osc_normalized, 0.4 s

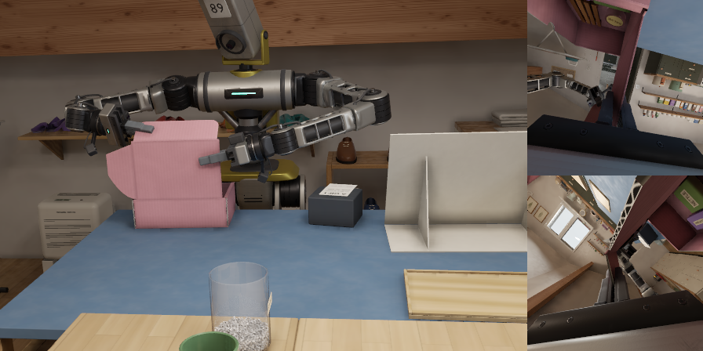R 446 -202 256, 18 97 -14, -56 -2 -83, 2. L 469 -57 182, 2 -98 -21, 100 2 0, 9. Base. Camera 2049 282 537, -96 -12 -24, -11 99 -4

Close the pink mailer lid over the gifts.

[-0.032, -0.002, -0.078, 0.012, -0.562, -0.005, 1.00, 0.000, 0.000, 0.000, 0.000, 0.000, 0.000, 1.00, 0.000, 0.000, 0.000]
